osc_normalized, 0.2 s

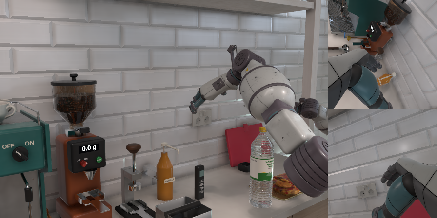R 789 -24 383, 51 74 -44, 80 -22 55, 76, tips 22 11 153, 30 107 155, 6 107 155. L 610 520 502, 70 -48 -52, -31 -87 38, 119, tips 21 13 152, 30 -130 154, 6 -130 154. Camera -351 1409 668, 81 -57 -15, -57 -82 -1

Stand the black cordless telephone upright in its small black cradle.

[0.032, 0.201, -0.099, -0.127, -0.141, 0.120, -0.28, 0.000, 0.000, 0.000, 0.000, -0.002, 0.006, 0.000, 0.000, 0.000, 0.000, -0.001, 0.000, 0.000, 0.000, 0.000, -1.00, 0.000, 0.000, 0.000, 0.000, 0.000, 0.000, 0.000, 0.000, 0.000]
